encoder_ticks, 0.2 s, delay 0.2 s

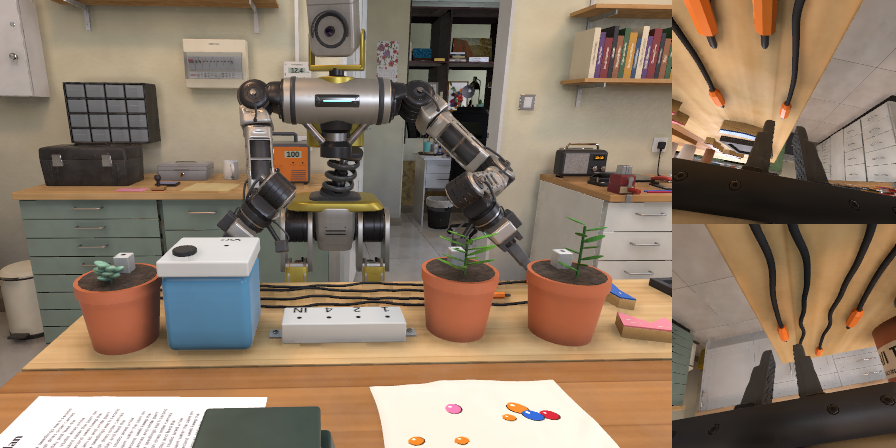R joints 21 -4 -14 91 -45 -114 -98, 447 -270 891, 3 -68 -73, 100 5 0, 22. L joints 33 41 -44 95 12 -115 -67, 439 392 892, 3 67 -74, -100 4 -1, 23. Torso joints 471. Base. Camera 1290 -36 1206, -96 3 -26, 3 100 1
2286,2004,1893,3084,1532,752,937,22,2424,2514,1552,3134,2189,738,1288,23,471,0,0,2048

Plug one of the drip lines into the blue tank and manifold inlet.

2288,1982,1917,3066,1513,761,946,22,2441,2515,1535,3111,2214,738,1319,23,471,0,0,2048
